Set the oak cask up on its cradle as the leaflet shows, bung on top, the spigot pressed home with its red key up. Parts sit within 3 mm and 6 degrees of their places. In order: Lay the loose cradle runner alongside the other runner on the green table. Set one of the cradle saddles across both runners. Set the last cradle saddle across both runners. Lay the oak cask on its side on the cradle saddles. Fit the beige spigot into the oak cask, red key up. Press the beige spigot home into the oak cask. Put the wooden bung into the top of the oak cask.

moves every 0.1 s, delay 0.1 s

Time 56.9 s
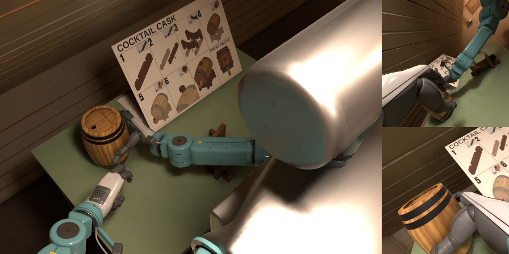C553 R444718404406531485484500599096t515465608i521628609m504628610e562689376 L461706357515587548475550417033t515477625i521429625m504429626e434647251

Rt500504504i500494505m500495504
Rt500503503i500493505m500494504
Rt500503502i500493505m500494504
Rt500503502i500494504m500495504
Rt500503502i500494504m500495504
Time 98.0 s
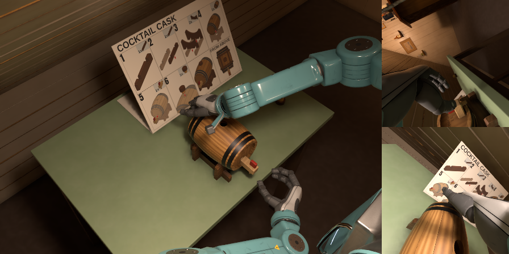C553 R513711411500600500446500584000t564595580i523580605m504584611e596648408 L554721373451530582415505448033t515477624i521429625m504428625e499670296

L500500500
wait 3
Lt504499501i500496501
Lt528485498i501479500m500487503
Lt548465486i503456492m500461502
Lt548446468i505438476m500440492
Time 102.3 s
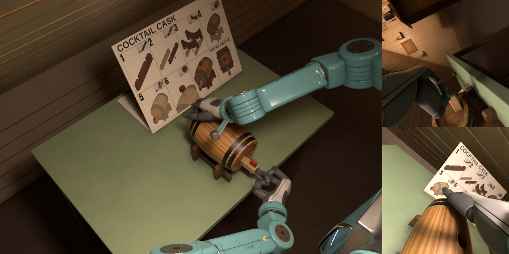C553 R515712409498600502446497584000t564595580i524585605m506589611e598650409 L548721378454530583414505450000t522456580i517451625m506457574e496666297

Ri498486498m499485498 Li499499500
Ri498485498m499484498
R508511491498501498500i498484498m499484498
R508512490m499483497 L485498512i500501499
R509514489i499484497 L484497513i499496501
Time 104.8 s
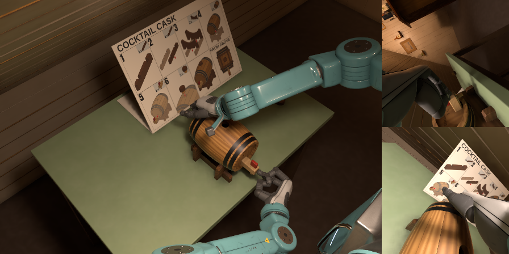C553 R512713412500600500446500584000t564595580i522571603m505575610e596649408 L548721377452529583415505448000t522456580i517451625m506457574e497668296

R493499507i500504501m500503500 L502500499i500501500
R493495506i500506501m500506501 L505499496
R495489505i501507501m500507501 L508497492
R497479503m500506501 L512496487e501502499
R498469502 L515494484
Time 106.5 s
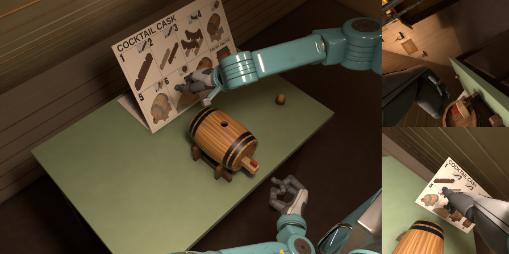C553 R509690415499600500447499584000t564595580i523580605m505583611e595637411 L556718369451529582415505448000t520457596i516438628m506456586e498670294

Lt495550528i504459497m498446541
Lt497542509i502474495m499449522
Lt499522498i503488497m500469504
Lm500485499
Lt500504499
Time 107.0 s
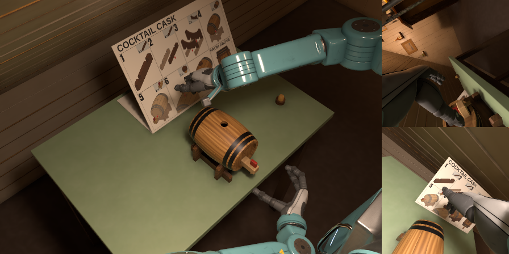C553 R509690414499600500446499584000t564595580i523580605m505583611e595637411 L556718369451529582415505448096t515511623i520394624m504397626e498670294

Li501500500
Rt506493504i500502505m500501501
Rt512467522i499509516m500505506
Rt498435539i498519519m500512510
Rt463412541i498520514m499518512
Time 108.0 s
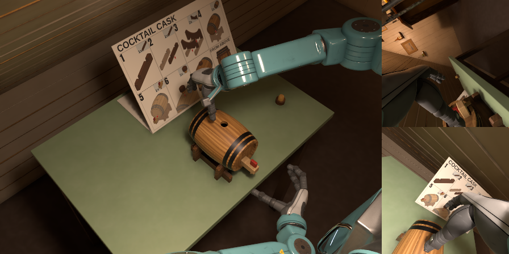C553 R509690414499600500446499584096t518490624i521605624m504606625e595637411 L556718369451529582415505448096t515512623i521394624m504394625e498670294

hold
R507503504501498499500t499507501i500492501m500497500 L499498501499500497500t500492501i500507501m500503500
R515505509502496498500t500511501i500486501m500491500 L498496502498499494500t500486501i500513501m500509500
R524509514503494497500t500512501i500484501m500488500 L496493504497499490500t500484501i500515501m500512500
R531511517504492496500t500512500i500486500m500488500 L494491505496498487500t500487500i500512500m500512500
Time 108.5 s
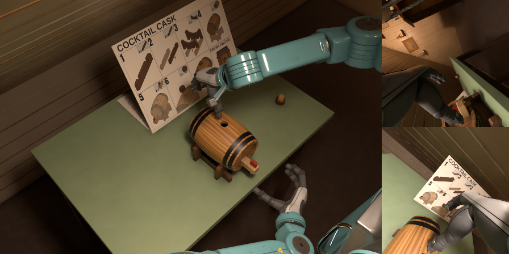C553 R515692418502600503442499582083t515498624i521593625m504598625e600638415 L555717370453535581416511447081t516500624i521406625m504402625e497669294

R538514521505490496500t500512500i500487500m500488500e537500519 L492490505495498485500t500487500i500512500m500512500e489488497
R542515523506489495500t500512500i500487500m500488500e541499519 L491489506494498483500t500493500i500511500m500512500e488486497
R543515524506488495500t500513500i500493500m500488500e542499516 L491488507494497483500t500493500i500505500m500512500e488487495
R543516523505488495500t500511500i500495500m500488500e542499513 L491488507494497483500i500504500m500505500e489488494
R543515523505489494500t500499500i500499500m500500499 L491489506494497483500t499500500i500501500e490488494
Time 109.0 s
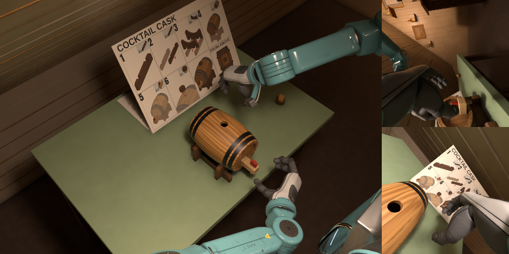C553 R537700430508599514426496568048t515516624i521578625m504580625e622638424 L551712373463556574425529441054t515487624i521419625m504418625e491662291

R543515524506489494500t500504500i500494500m500499500 L491489506495498482500t500495500i500505500m500501500e490488493
R543515524506489495500t500502500i500497500m500496500 L491488507495498483500t500499500i500501500m500503500
R543516523505489495500i500498500m500497500 L491489506494497483500t500494500i500504500
R543515523505489495500t501510498i500495499m500494499 L491489506494497483500t500501500i500499500
R542516523505489495500t500501500i500501500m500498500 L490489506495498483500t500501500
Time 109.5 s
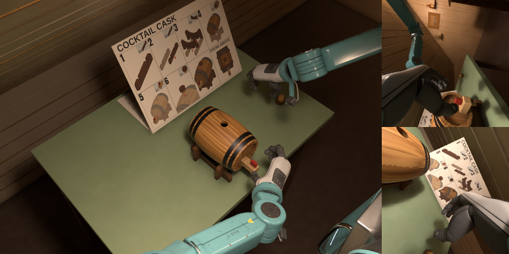C553 R561708443513595527414498551040t515520624i521573625m504577625e644637426 L547706376481573566440544434047t515484624i521423625m504421625e486656287

R536515521505490496500t500504499i500497500 L490489507495498483500i500498500
R529516518504493496500t500496501i500503501e521497497 L490490507494497482500
R520520515503496497500e510501498 L490490507494497482500
R513524513501498499500e503506498 L490490506494498483500
R507523509500499500500t500499500 L490490506495498483500
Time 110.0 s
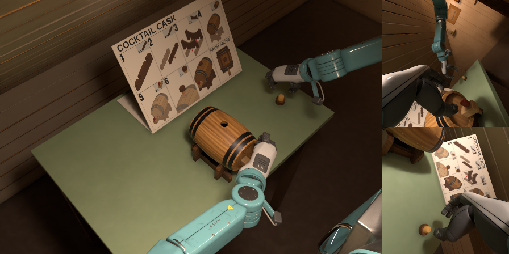C553 R575718453515593534408500540040t515520625i521574626m504575625e654638424 L543701379504582557459553426050t515486624i521421625m504421625e483652284

R503515506 L490490507495497483500
R501509503 L490491506494497483500
L490490506494498483500
L490490506494497483500
R500500500 L490490507495497483500
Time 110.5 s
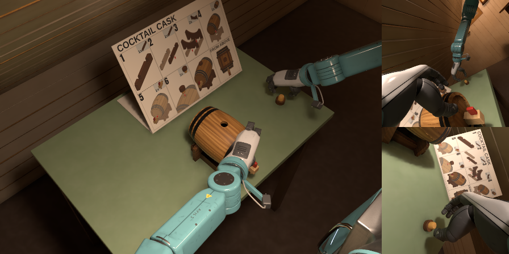C553 R576723455515593535408500540040t515519624i521574626m504575625e653640424 L538696382528583549480555419050t515486624i521421625m504421625e481649281

L490491507495498483500
L490492506494498483500
L490491506494497483500
L491491506494497483500
L490491506495497483500
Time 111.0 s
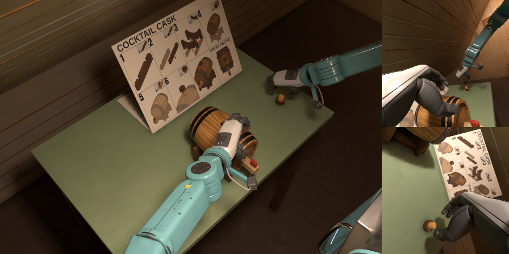C553 R576723455515593534408500540040t515519624i521574626m504575625e653640424 L534690385551575542501549413050t515486624i521421625m504421625e481646282

L490492506495497483500
L491492506494497482500
L491492506494498482500
L491492506495498483500
L491492506495497483500
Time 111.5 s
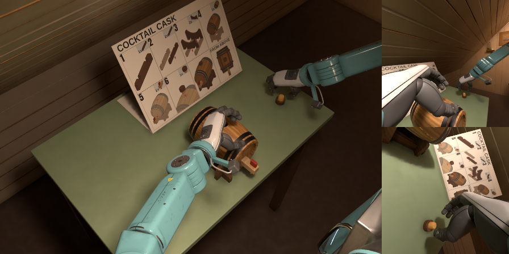C553 R576723455515593534408500540040t515519624i521574626m504575625e653640424 L530685388571559538519536409050t515486624i521421625m504421625e480644283

L491492506494497483500
L491492506494498483500
L492493505495498485500e500500504
L494495504496498487500
L495496503497498490500
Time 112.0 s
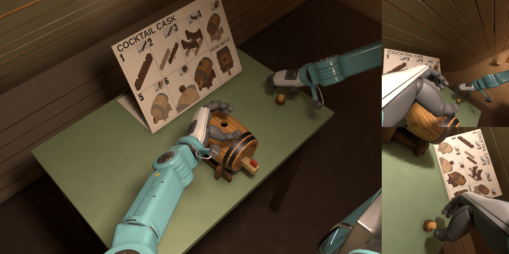C553 R576723455515593534408500540040t515519624i521574626m504575625e653640424 L526681391584540537531519407050t515486624i521421625m504421625e480643286

L497497502497499493500
L499498501
L500499501500500499500
hold
hold
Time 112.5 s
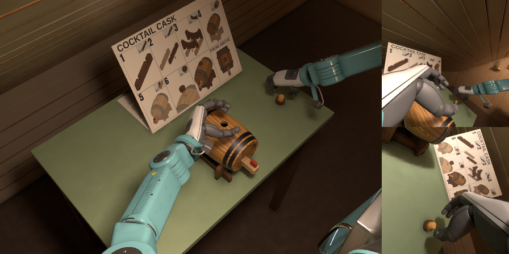C553 R576723455515593534408500540040t515519624i521574626m504575625e653640424 L525680392586535537533515407050t515486624i521421625m504421625e480643286

R501507502
R502514505t500503500i500496500m500497500
R502517506t500508500i500491500m500492500
R502516506t500508500m500491500
R502515505t500505499i500497499m500499500
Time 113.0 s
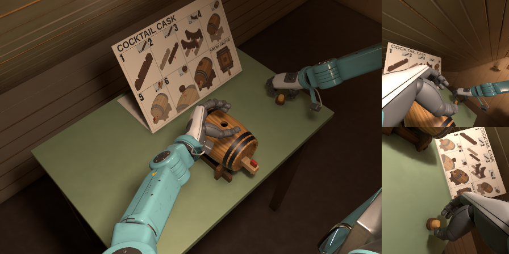C553 R576729457515593534408500540028t515525624i521567626m504569625e652643423 L525680392586535537533515407050t515486624i521421625m504421625e480643286

R502513505t499500500i500497500m500499500
R501508503t500503500i500497500m500495500
R500503501m500495500
Rt500504500m500495500
Rt500503499i500496499m500499499
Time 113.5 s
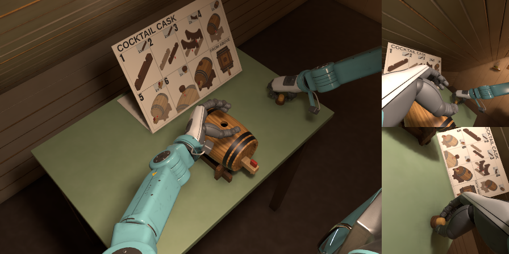C553 R577733458515593535408500540019t516529624i521563625m504564625e651645423 L525680392586535537533515407050t515486624i521421625m504421625e480643286

Rt500508498i500493498m500498499
Rt500503500i500495500m500495500
Rt500498501i500501501m500496501
Ri500501500m500496501
Rm500495500
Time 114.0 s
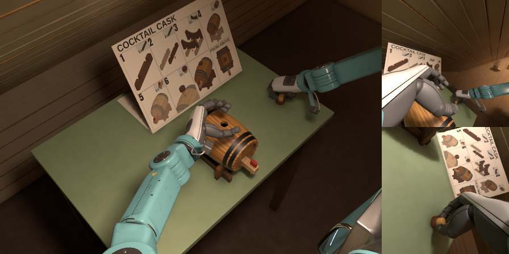C553 R577733458515593535408500540016t515529625i521562626m504559625e651645423 L525680392586535537533515407050t515486624i521421625m504421625e480643286

Rm500495500
Rm500494500
Rt500505499i500498499m500499499
Rt500510498i500495499m500499499
hold
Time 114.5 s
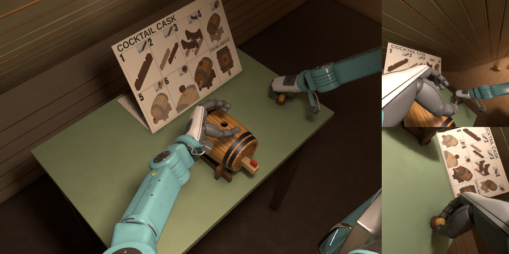C553 R577733458515593535408500540013t515530624i521561625m504556625e651645423 L525680392586535537533515407050t515486624i521421625m504421625e480643286

Ri499495499m500498499
Rt501508498i499494498m500497498
Rt501510497i499492497
hold
R500499500t501511497i500491498m501496499
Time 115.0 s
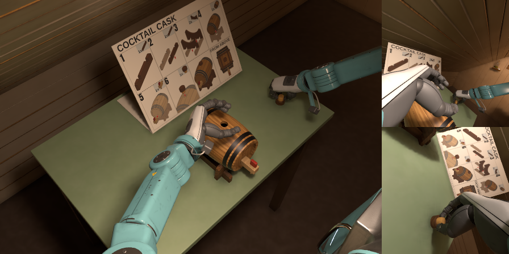C553 R577733458515593534408500540011t515532624i521562625m504555625e651645423 L525680392586535537533515407050t515486624i521421625m504421625e480643286

R500492500 L504502502
R500482499 L508504503
R498472496500499503500e512483502 L510504504500499500500
R496466492499498507500 L508504503
R494471485498497512500 L505502502
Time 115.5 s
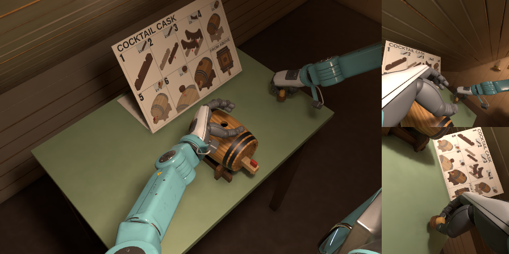C553 R576722456510593534408495538011t515532624i522561626m505555625e655640424 L529681393586535537534515407050t515486624i521421625m504421625e481645288

R492481480497497515500
R491486477497497517500t501512497i499491497m500496498 L501500500
R491486477497497518500t501510497i499492497
R491486477497496518500t501511497
R491486477497496518500t502513496i499490496
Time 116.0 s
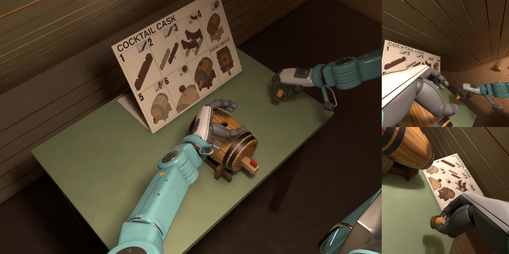C553 R570713444479593529411469534011t515532624i521560626m504555625e666642420 L529682393586535537534515407050t515486624i521421625m504421625e482646288

R491487477497496518500t502511497i499492497
R491487477497497518500
R491487478497497518500t501513496i500490496
R490487477497496519500t501515496i500489496e509518488
R490488477497496519500t501513496i500490496
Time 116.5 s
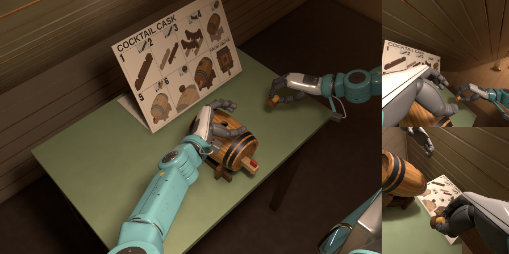C553 R564706432448582522424443531010t515532624i522560625m504555625e674650413 L529682393586535537534515407050t515486624i521421625m504421625e482646288

R489487477497496518500t501514495i499489496
R490487477497497518500t502515495m500496498
R489487477498497519500t501510497i499492497m500497498
R489488477498497519500t501511497i499490497
R489488477497496518500t501510497i499491497m500498499e493515493
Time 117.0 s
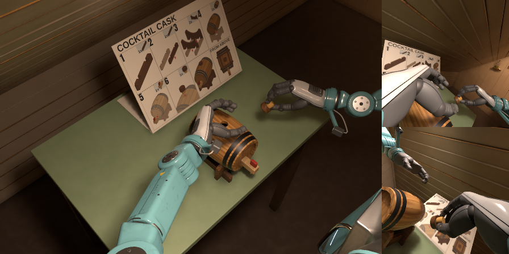C553 R557698419422561514445422530010t515533624i522561625m504554625e675662406 L529681393586535537534515407050t515486624i521421625m504421625e481646288

R489488477497496518500
R489487477497496518500
R489488476497496518500
R489488477497496518500
R490489479498496517500
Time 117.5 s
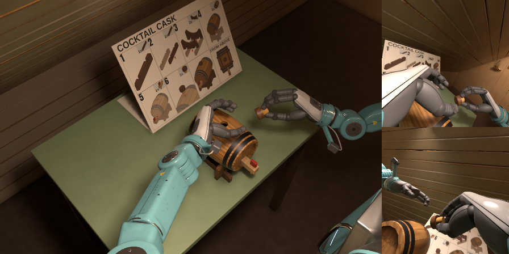C553 R551690407406533505471410532010t515532624i522561625m504555625e669670403 L529682393586535537534515407050t515486624i521421625m504421625e482646288

R491491482498497514500
R493494487498498510500
R495496492499499507500e490504501
R498498496
R499499499500500501500
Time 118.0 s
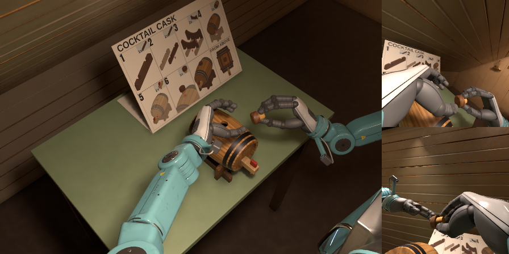C553 R548687400401516502485407533010t515532624i522561625m504555625e663674401 L529682393586535537534515407050t515486624i521421625m504421625e482646288

hold
hold
hold
L504504502501501497500
L508508504502502494500
L511511505502503492500
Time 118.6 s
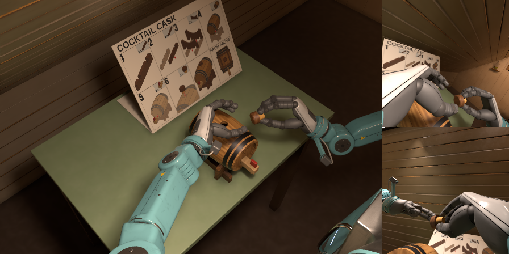C553 R548686400401516502486407533010t515532624i522561625m504555625e662674401 L531683394588531536533515407050t515486624i521421625m504421625e483649289

L512510505503503493500t500497500i500503500m500503500
L513508506502502495500t500495500i500505500m500505500
L515506506t500495500i500505500m500505500
L515504506500500499500t500495500i500505500m500505500
L513504505t500496500i500505500m500505500
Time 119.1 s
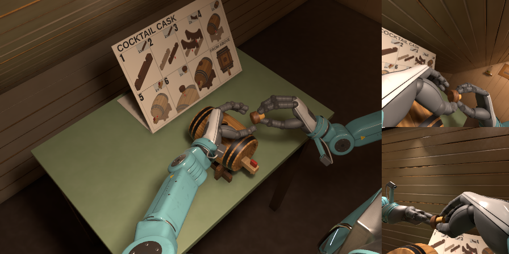C553 R548686400401516502485407533010t515532624i522561625m504555625e662674401 L538687397591523534531515406040t515481624i521426625m504426625e488655293

L508502503t500496500
Lt499500500i500501500m500501500
Lt500495499i500504499m500502499
Lt500499500i500502500m500502500
Lt500496500i500505500m500505500
Lt500501500
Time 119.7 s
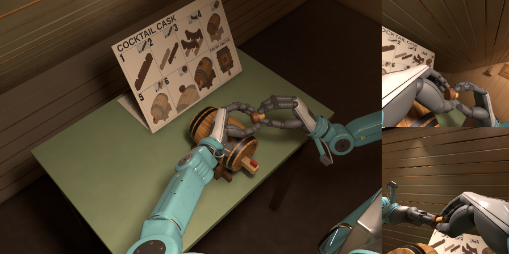C553 R548686400401516502485407533010t515532624i522561625m504555625e662674401 L540687398591523534532515406030t515477624i521432625m504432625e488656294

Li500499500m500505500
Li500499500m500505500
Lm500505500
Lt500496499i500504499m500501499
Rt501509498i499490497m500499500 Lt501491499i500507499m500501499
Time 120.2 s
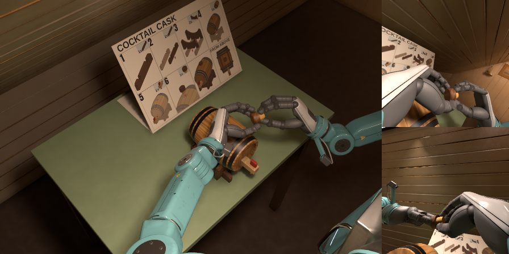C553 R548686400401516501485407533010t515532624i522561625m504555625e662674401 L540687398591523534532515406028t515478624i521432625m504436626e488656294

hold
Lt501491499i500506499m500503499
Lt501490498i499507498m500504498
Lt501489498i499508498
Lt501488497i499510497m500506498
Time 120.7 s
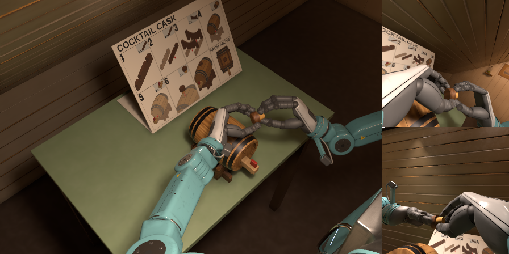C553 R548686400401516502486407533011t515532624i521560625m504555625e662674401 L540687398591523534532515406025t515475624i521434625m504436625e488656294

Rt501508498i499493498
Rt500503499i500498499m500499500
R501500500t500499500i500501500m500501500
Rt500498500i500501500m500502500
R503499500t500498500i500502500m500503500
R509498500t500498500i500502500m500503500
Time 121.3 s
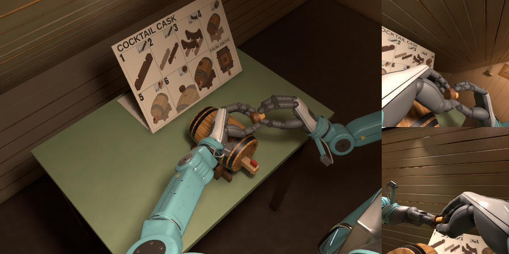C553 R548686400401516502486407533015t515530625i521562626m504556625e663674401 L541687398591523534532515406025t515476624i521434625m504437625e488656294

R516497500t500495500i500505500m500507500
R522495502500501498500t500492500i500509500m500514500 L499500500500501503500
R522492506500502495500t500494500i500507500m500512500 L498499501501502506500
R509490512500504490500t500497500i500504500 L496497502501503510500
R494489516499506486500 L496496502501504514500
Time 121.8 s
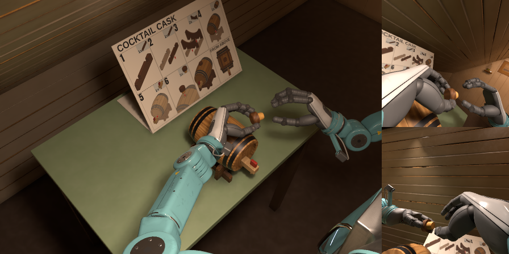C553 R557683403403524505479408534033t515523625i521571626m504570625e672667403 L540687398590530532528518406025t515476624i521434625m504437625e487653296

R487489519499506483500e503487509 L495496502501505516500t500487497i500509498m500504499
R486490520498505482500e499487511 L495496502501506517500
R485494521497502482500e496486513 L495495503502507518500
R485499520495499482500 L496495503502506518500
R485508520494495484500 L496495502501506518500
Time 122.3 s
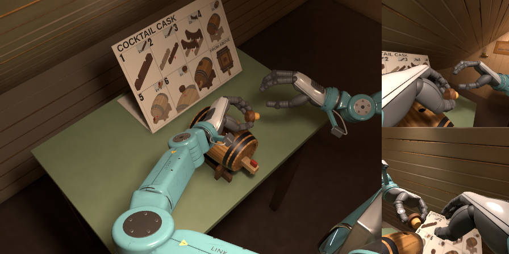C553 R550681414416554508453421540033t515523625i521571626m504571625e671659409 L537686399579556525510527404025t514475624i521434625m504436625e484639301

R485516518493491487500 L496496502501506518500
R486519516493488492500 L495496502501506518500
R489520512493487496500 L496496502501506518500
R493518508495490498500 L496495502501506518500
R497514506497494499500 L496496502502506518500
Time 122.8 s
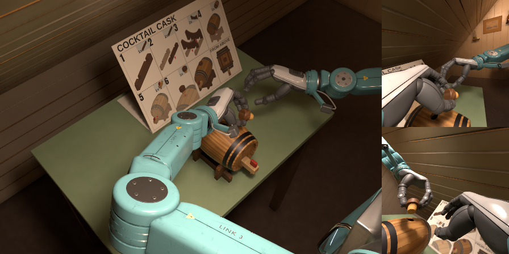C553 R543690420425564486436433537033t515523625i521571626m504571625e665666408 L534684400559579518490529405025t514475624i521435625m504436625e485623307

R499508503498497500500 L496496502502506518500
R500504501e498510492 L497497502501506518500
Re499503497 L497496502501506518500
L497496502501506517500
L496497502501506517500
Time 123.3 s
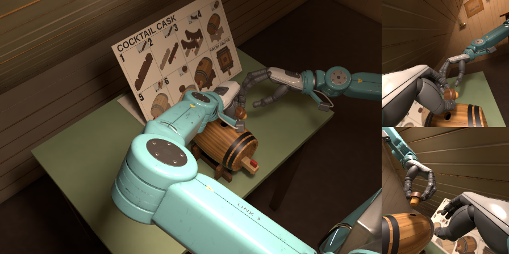C553 R543692421425564482435433536033t515523625i521571626m504571625e663672403 L531683401532593516470526408025t514475624i521435625m504436625e490608313

L497498501501505518500
L497497502502505518500
L497497502502506518500
L497498501501506518500
L497498501501506518500
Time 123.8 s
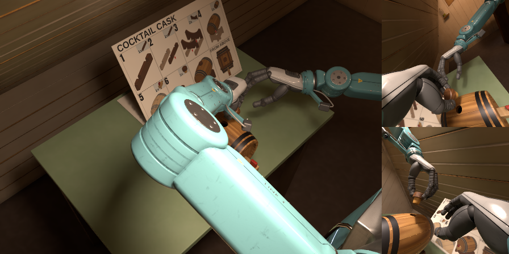C553 R543692421425564483435433536033t515523625i521571626m504571625e663672403 L527682402502599517454516413025t514475624i521435625m504436625e500595318

L497497501501506518500
L497498501501506517500t502487497
L497498502501505515500
L497500501501504512500
L498506501501503509500
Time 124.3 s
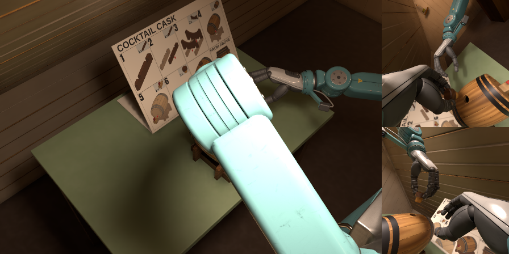C553 R543692421425564483435433536033t515523625i521571626m504571625e663672403 L525681402475595520443503418025t515475624i521434625m504437625e512586323

L499513500501502506500e503506506
L500516500500501503500e497510504
L500516500e494514504
L500512500e495511503
L500507500
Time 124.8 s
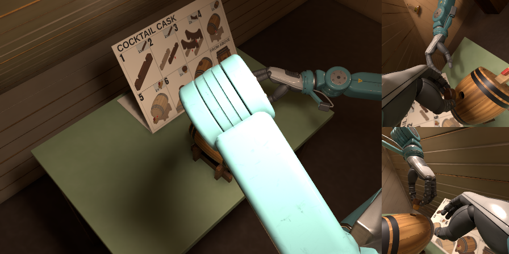C553 R543692421425564483435433536033t515523625i521571626m504571625e664672404 L524688403470593521441500419025t515475624i521434625m504437625e511591326

hold
hold
hold
L500503500499500500500
L500505501497500500500e504504505
L500507502496499501500e504505505
